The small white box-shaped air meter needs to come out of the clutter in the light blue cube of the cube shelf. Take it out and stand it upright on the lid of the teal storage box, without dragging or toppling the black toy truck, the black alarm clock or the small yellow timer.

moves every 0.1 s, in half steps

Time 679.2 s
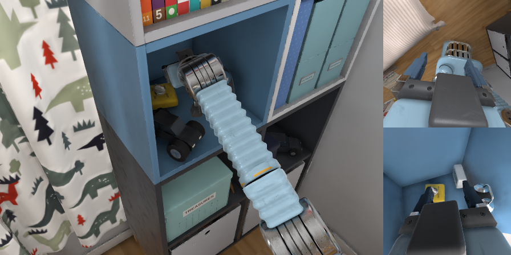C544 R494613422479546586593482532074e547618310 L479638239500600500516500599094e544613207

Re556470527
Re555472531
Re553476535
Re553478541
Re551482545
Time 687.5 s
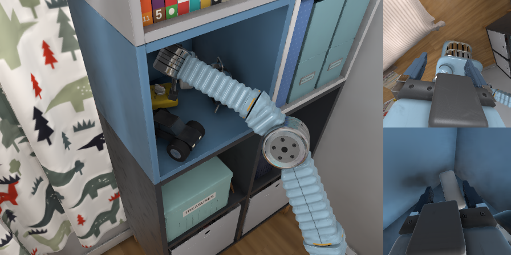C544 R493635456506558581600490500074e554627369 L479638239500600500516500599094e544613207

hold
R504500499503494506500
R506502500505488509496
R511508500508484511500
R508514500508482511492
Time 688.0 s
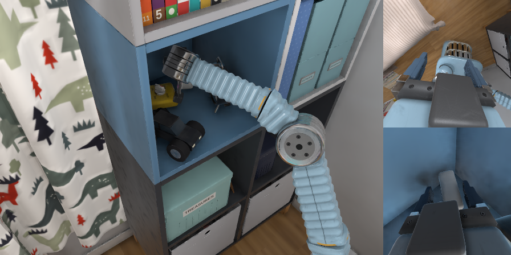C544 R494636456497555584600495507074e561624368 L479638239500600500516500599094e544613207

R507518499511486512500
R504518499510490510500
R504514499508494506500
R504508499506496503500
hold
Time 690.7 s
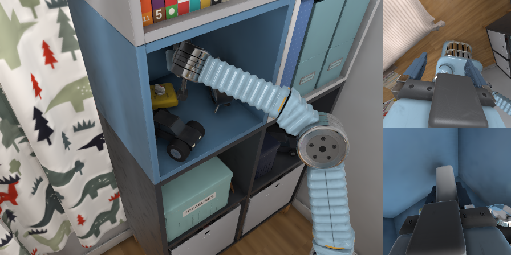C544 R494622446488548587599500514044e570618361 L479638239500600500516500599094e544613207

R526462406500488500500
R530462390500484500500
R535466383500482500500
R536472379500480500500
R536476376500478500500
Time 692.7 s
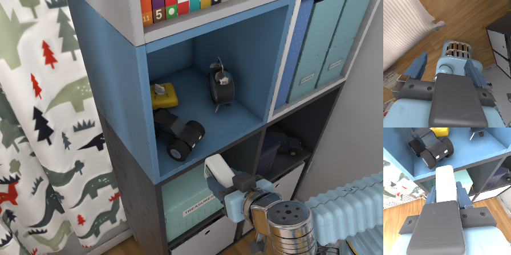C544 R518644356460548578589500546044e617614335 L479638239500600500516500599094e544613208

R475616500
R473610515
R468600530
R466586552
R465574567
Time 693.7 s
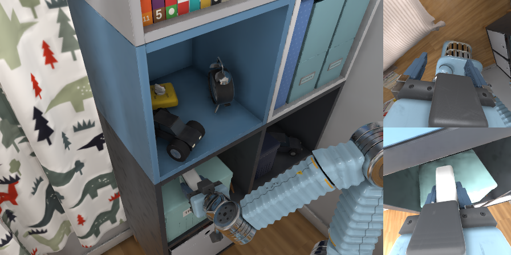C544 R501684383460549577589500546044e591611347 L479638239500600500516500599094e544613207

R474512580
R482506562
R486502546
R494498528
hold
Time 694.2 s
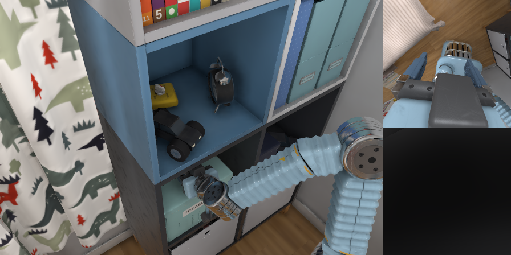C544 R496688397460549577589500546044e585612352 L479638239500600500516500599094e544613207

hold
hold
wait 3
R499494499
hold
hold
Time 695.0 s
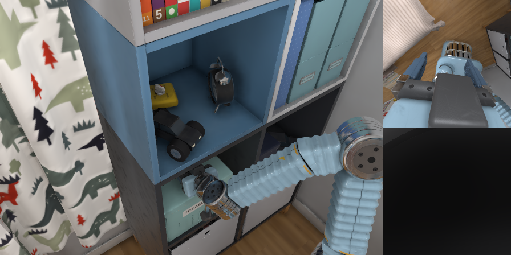C544 R496687397460548578589500546044e585612352 L479638239500600500516500599094e544613207

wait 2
R501500499
R501502499
R501504499
R503504500
R503504500
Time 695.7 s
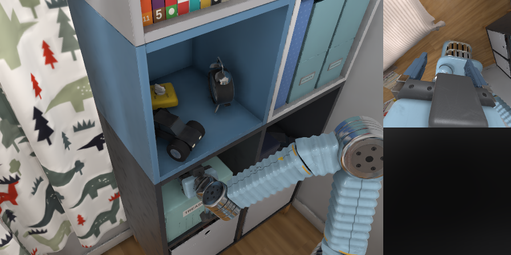C544 R496688397459548578589500546044e585613352 L479638239500600500516500599094e544613207

R501504499
R501496499
hold
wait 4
R501496501500500500522
hold
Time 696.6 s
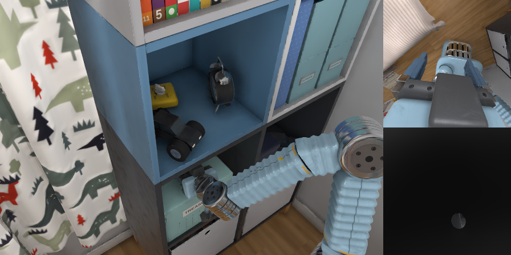C544 R496688397460549578589500546054e585613352 L479638239500600500516500599094e544613207

hold
R501498499
R507496487500500500528
R519494465
R532488438
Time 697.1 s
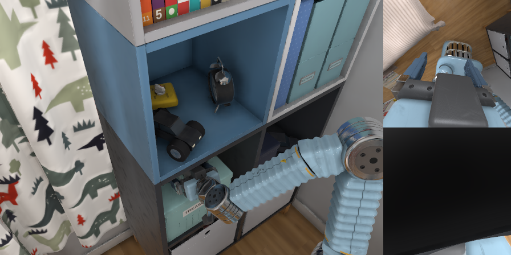C544 R497688394460549577589500546094e586612351 L479638239500600500516500599094e544613207

R540484417
R537480406
R527474404
R516470413
R507470427
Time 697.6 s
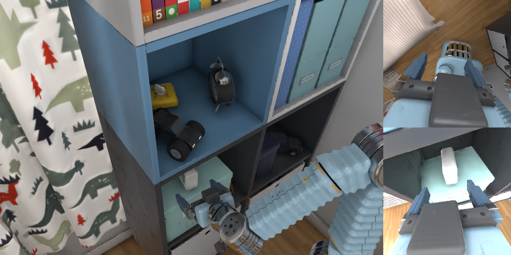C544 R504683372459548578589500546094e593611346 L479638239500600500516500599094e544613207

R504476449
R500486475
hold
hold
hold
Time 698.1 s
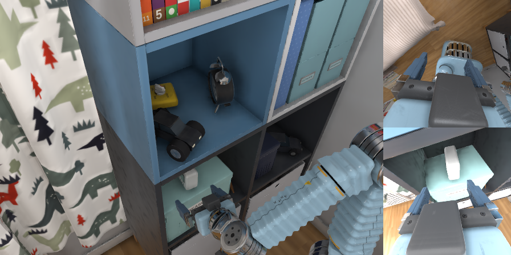C544 R504681367460549578589500546094e592611346 L479638239500600500516500599094e544613208

hold
hold
hold
hold
hold
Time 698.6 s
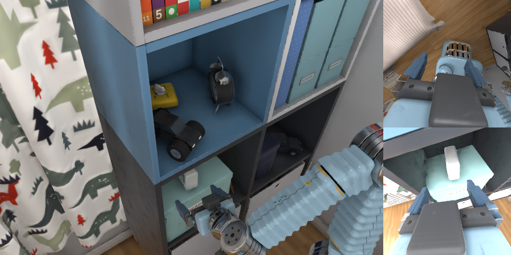C544 R504681367460549577589500546094e592611346 L479638239500600500516500599094e544613207

done
